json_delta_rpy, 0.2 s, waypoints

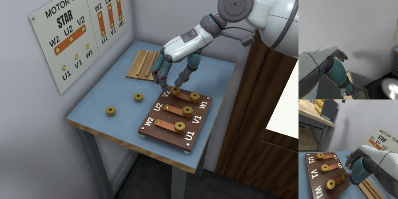R 707 -403 85, 16 13 -98, 75 62 20, 23, tips 18 40 152, 33 82 154, 9 84 155. L 825 151 330, 0 0 -100, -100 0 0, 119, tips 21 13 152, 30 -130 154, 6 -130 154. Base. Camera 518 105 570, 33 -62 -71, -90 -43 -4

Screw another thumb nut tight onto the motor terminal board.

{"right": {"position": {"x": -0.8, "y": 0.6, "z": 14.0}, "rotation": {"roll": 0.2, "pitch": 0.0, "yaw": 0.1}, "grip": 0.20, "thumb": {"thumb_x": 2.0, "thumb_y": -2.0, "thumb_z": 0.0}, "index": {"index_x": -0.1, "index_y": -0.9, "index_z": 0.0}, "middle": {"middle_x": 0.0, "middle_y": 0.1, "middle_z": 0.0}}, "left": {"position": {"x": -0.1, "y": 0.7, "z": -0.6}, "rotation": {"roll": -0.1, "pitch": 0.0, "yaw": 0.0}}, "base": {"forward": 0.2, "left": 0.0, "turn_left": 0.0}}
